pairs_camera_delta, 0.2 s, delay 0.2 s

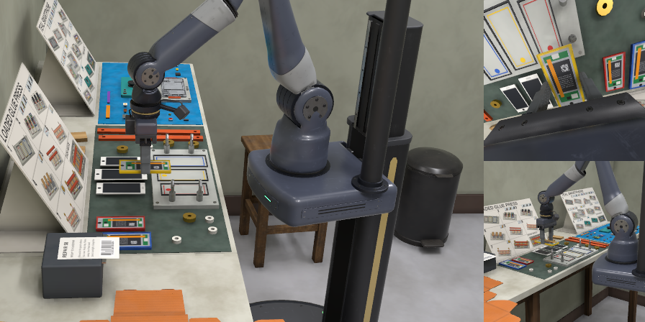R -223 3 1796, -6 90 44, 14 44 -89, 56. Base. Camera 900, 7 -90 -44

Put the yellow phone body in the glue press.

position x=+57 y=-3 z=+81 rotation rx=+0.2 ry=+0.1 rz=-0.1 grip=-9 | base forward=+0 left=+0 turn_left=+0.0
